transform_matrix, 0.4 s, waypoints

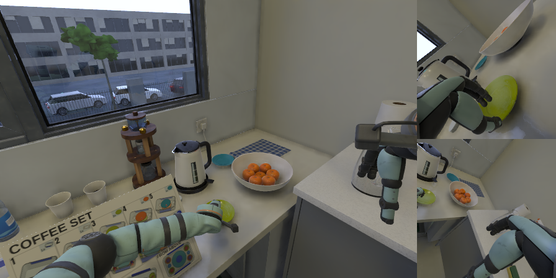R 457 -97 1185, 0 0 -100, 100 0 0, 81, tips 13 -10 103, 18 89 104, 3 90 105. L 662 241 799, 25 8 -97, -92 -28 -26, 30, tips 13 -18 104, 18 -61 105, 3 -61 105. Base. Camera 154 36 1394, 83 36 -43, 38 -92 -5
right matrix: 0.001 1.000 -0.001 0.457 1.000 -0.001 -0.001 -0.097 -0.001 -0.001 -1.000 1.185; gripper: 0.081; thumb: 0.013 -0.010 0.103; index: 0.018 0.089 0.104; middle: 0.003 0.090 0.105
left matrix: 0.293 -0.924 0.246 0.662 -0.956 -0.283 0.078 0.241 -0.002 -0.258 -0.966 0.799; gripper: 0.030; thumb: 0.013 -0.018 0.104; index: 0.018 -0.061 0.105; middle: 0.003 -0.061 0.105
base: 0.000 0.000 0.000

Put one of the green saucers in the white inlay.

left matrix: 0.299 -0.923 0.244 0.668 -0.954 -0.288 0.079 0.241 -0.003 -0.257 -0.966 0.769
